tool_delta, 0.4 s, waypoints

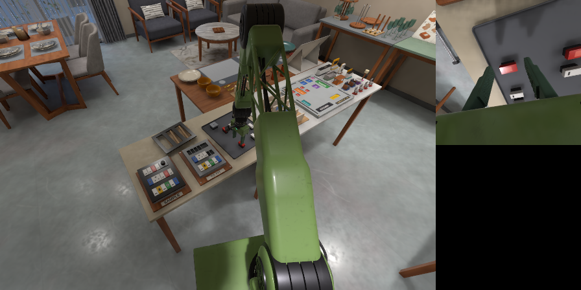R 125 910 833, 0 100 0, -61 0 79, 60. Head -11 49. Camera 987, 0 75 66, 100 0 0

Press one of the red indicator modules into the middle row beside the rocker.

R470493521500500498500 E495500
